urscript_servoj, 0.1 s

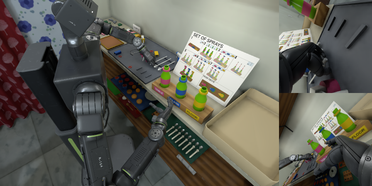R joints -8 48 -21 127 119 -22 11, 375 -71 937, -14 99 0, 99 14 0, 81, tips 13 -10 103, 18 89 104, 3 90 105, -11 90 102, -24 88 86. L joints 69 89 -94 107 110 -28 -74, 451 388 835, 34 15 -93, -41 91 0, 11, tips 14 -23 91, 15 -55 92, 5 -36 63, -8 -34 56, -18 -33 50. Torso joints 681. Base. Camera 181 -604 1569, 12 69 -71, 98 -21 -4
servoj([-0.1459, 0.8400, -0.3681, 2.2092, 2.0831, -0.3805, 0.1926]) # right
rq_move(0) # right
set_thumb([0.013, -0.010, 0.103]) # right
set_index([0.018, 0.089, 0.104]) # right
set_middle([0.003, 0.090, 0.105]) # right
set_ring([-0.011, 0.090, 0.102]) # right
set_little([-0.024, 0.088, 0.086]) # right
servoj([1.1967, 1.5511, -1.6370, 1.8677, 1.9171, -0.4946, -1.2913]) # left
rq_move(222) # left
set_thumb([0.014, -0.023, 0.091]) # left
set_index([0.015, -0.055, 0.092]) # left
set_middle([0.005, -0.036, 0.063]) # left
set_ring([-0.008, -0.034, 0.056]) # left
set_little([-0.018, -0.033, 0.050]) # left
set_torso([0.681])
set_base([0.000, 0.000, 0.0000])

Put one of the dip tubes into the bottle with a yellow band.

servoj([1.1969, 1.5498, -1.6366, 1.8707, 1.9097, -0.4937, -1.2824]) # left
rq_move(221) # left
set_base([0.000, 0.000, -0.0003])
